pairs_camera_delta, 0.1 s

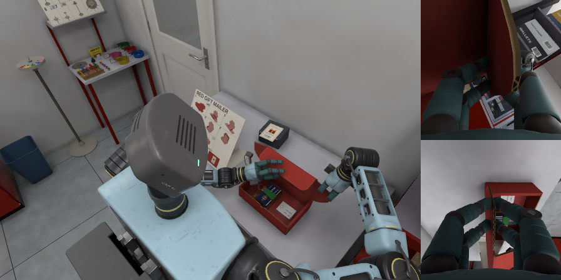R 408 182 905, -8 58 81, -72 53 -45, 0, tips 18 -4 130, 19 8 131, -19 7 131, -19 -5 130. L 262 102 956, 91 -23 -35, -41 -39 -82, 0, tips 18 6 130, 19 -7 131, -19 -4 129, -19 8 131. Base. Camera 991, -8 -71 -70

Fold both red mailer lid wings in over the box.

R: position x=+0 y=+1 z=+0 rotation rx=-0.7 ry=+0.4 rz=-0.2 thumb thumb_x=+0 thumb_y=+26 thumb_z=-17 index index_x=+0 index_y=-38 index_z=-30 middle middle_x=+0 middle_y=-36 middle_z=-29 ring ring_x=+0 ring_y=+34 ring_z=-26 | L: position x=+0 y=+1 z=+2 rotation rx=+4.9 ry=+3.0 rz=-4.4 thumb thumb_x=+0 thumb_y=-23 thumb_z=-15 index index_x=+0 index_y=+39 index_z=-32 middle middle_x=+0 middle_y=+30 middle_z=-22 ring ring_x=+0 ring_y=-37 ring_z=-29
